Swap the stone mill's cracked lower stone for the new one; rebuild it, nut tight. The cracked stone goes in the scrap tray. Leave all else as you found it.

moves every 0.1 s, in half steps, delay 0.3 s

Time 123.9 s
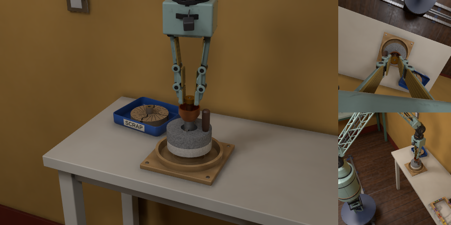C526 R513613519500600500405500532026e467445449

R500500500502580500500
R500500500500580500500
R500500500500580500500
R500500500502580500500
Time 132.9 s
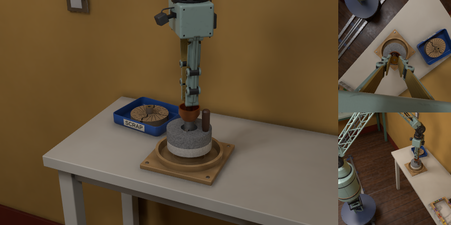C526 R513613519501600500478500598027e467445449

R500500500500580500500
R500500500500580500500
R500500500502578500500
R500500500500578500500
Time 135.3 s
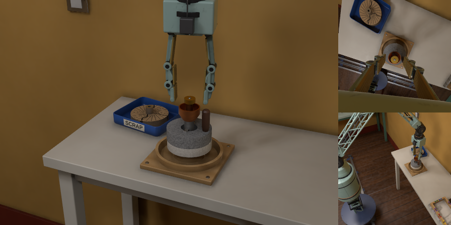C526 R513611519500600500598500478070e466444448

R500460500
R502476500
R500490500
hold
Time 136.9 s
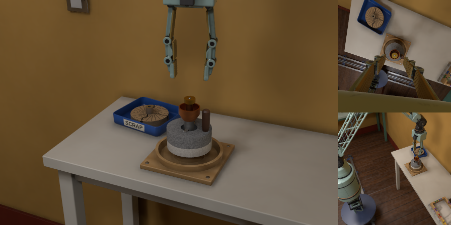C526 R513596519500600500598500478070e462438442

done
